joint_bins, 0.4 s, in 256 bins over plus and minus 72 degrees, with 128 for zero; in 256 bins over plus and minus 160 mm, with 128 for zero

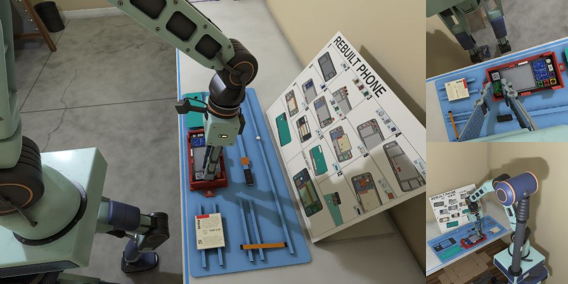R joints -23 20 -9 116 0 57 15, 379 82 54, -21 -10 -97, 0 99 -11, 23. Torso joints 307. Camera 368 -263 578, 4 63 -78, 99 -11 -3

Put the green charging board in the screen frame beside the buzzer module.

128 127 128 129 128 127 129 38 128
